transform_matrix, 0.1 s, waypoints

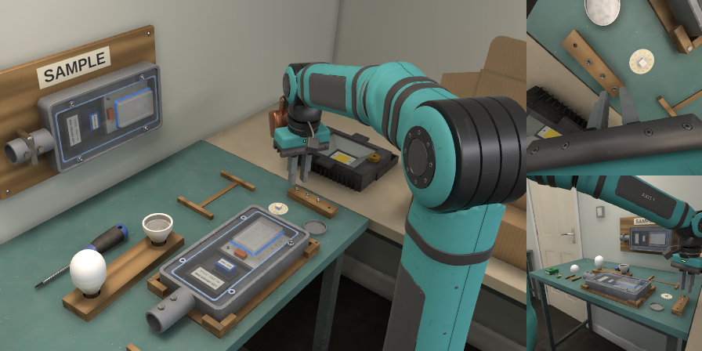R 600 -147 54, 0 0 -100, 13 99 0, 18. Camera -263 468 751, 71 -43 -55, -49 -87 5
matrix: -0.992 0.126 0.003 0.600 0.126 0.992 0.000 -0.147 -0.003 0.001 -1.000 0.054; gripper: 0.018

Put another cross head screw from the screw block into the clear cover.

matrix: -0.992 0.127 0.003 0.599 0.127 0.992 0.000 -0.147 -0.003 0.001 -1.000 0.052
